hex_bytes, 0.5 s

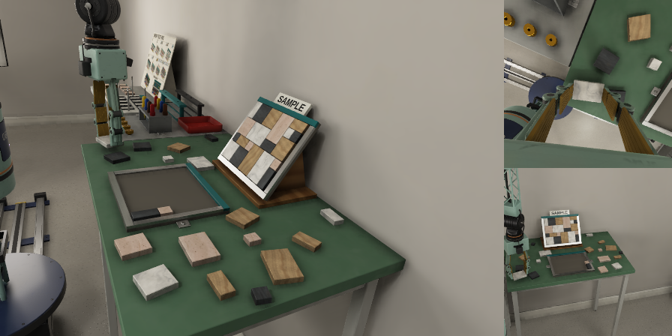R -393 333 979, 0 100 0, 70 0 -72, 76. Base. Camera 384, 3 38 92, 100 -8 0

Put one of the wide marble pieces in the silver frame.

6D1CCF7577FA80B40596D800800800
